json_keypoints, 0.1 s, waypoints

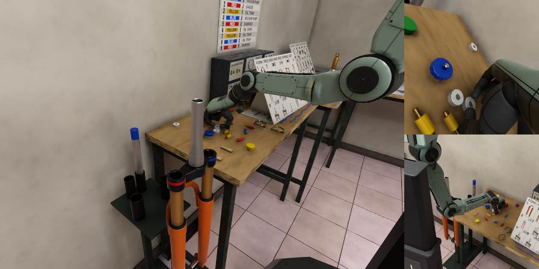R 577 -242 207, 3 -26 -97, 100 2 3, 10, tips 22 35 129, 24 75 131, 8 53 85, -13 48 77. Base. Camera 300 551 622, 35 -80 -48, -91 -42 3
{"arm": {"points": [573.3, -210.9, 322.9, 562.0, -242.1, 206.6, 591.9, -241.4, 207.4], "thumb": [22.4, 35.1, 128.7], "index": [23.6, 75.2, 130.5], "middle": [8.3, 53.0, 85.2], "ring": [-13.4, 48.4, 76.5]}, "base": [0.0, 0.0, 0.000]}

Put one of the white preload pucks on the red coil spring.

{"arm": {"points": [573.3, -210.9, 330.8, 567.0, -242.1, 214.7, 587.0, -241.5, 215.1], "thumb": [22.4, 40.1, 126.7], "index": [24.6, 69.3, 128.5], "middle": [8.3, 53.0, 82.2], "ring": [-13.4, 49.4, 74.2]}}
